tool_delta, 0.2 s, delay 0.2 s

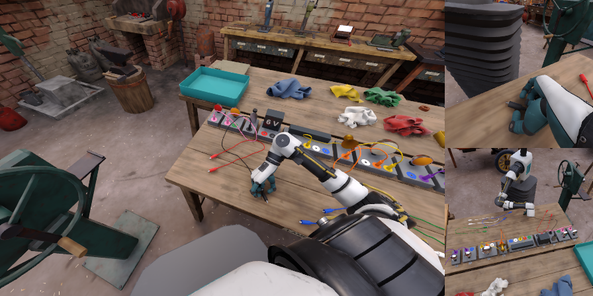R 182 579 229, 17 85 -50, -95 0 -33, 17, tips 17 24 106, 17 69 108, 6 44 74, -10 40 66, -22 39 59. Base. Camera 1390, 2 77 63, 100 -3 0

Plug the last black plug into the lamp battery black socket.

R496500516500500500494t500504499i501493498m500499500r500500499l501500499 B500500500
